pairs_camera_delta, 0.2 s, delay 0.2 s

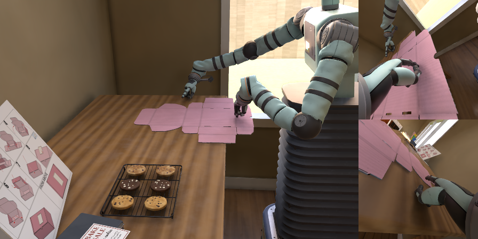R 47 -95 1855, -13 99 11, -52 3 -86, 0, tips 28 66 80, 23 121 81, 4 33 53. L 255 3 1521, 3 93 36, 30 34 -89, 0, tips 27 -65 80, 25 -91 102, 4 -34 54. Base. Camera 1378, -3 -93 -37

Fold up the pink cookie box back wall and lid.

R: position x=+1 y=+0 z=+0 rotation rx=+0.0 ry=+0.0 rz=-0.1 thumb thumb_x=+0 thumb_y=+0 thumb_z=+0 index index_x=+0 index_y=+0 index_z=+0 middle middle_x=+0 middle_y=+0 middle_z=+0 | L: position x=+0 y=+14 z=+6 rotation rx=+0.0 ry=+0.1 rz=-0.1 thumb thumb_x=+0 thumb_y=+0 thumb_z=+0 index index_x=+0 index_y=-1 index_z=+0 middle middle_x=+0 middle_y=+1 middle_z=+1 | base forward=+0 left=+0 turn_left=+0.0
